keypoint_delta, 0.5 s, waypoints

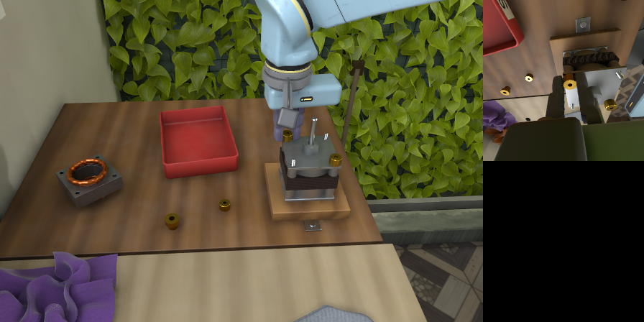R 66 359 511, 0 100 0, 99 0 15, 15. Camera 463, 0 63 77, 100 -1 0

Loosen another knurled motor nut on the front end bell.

R507499492529500484468500513
